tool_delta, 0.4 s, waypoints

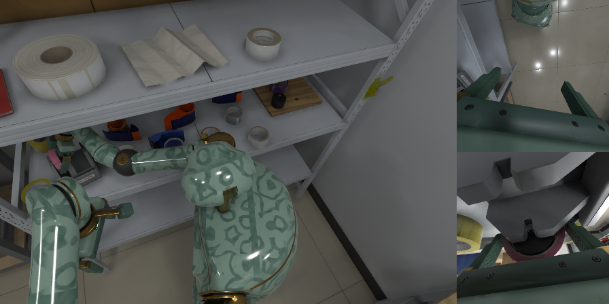R -626 874 554, -43 84 -32, 60 0 -80, 110. L -254 609 168, 0 100 0, 4 0 -100, 110. Base. Camera 952, 5 82 58, 100 -6 0

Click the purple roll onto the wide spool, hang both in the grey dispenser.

R483493440500502499500 L500500500 B500500500
